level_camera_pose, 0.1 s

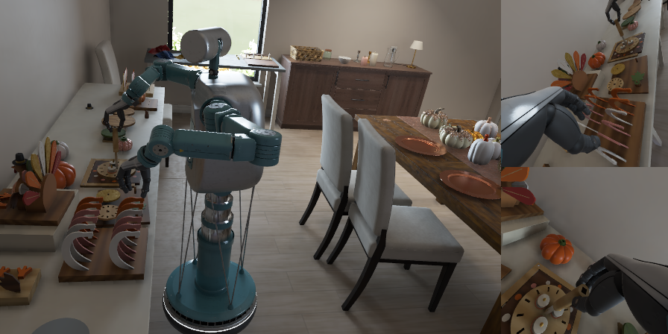R -527 685 1668, 0 100 -3, -100 0 -6, 16, tips 15 29 124, 24 61 126, 6 61 125. L -279 625 1053, 0 100 0, 91 0 -42, 42, tips 15 -18 124, 24 -76 126, 7 -75 125. Base. Camera 907, 5 43 90, 99 -11 0
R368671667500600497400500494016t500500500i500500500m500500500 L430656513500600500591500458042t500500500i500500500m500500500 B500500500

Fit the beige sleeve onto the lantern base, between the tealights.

R368681667500600497400500494001t501512497i499493498m500495498 L430656513500600500591500458043t500501500
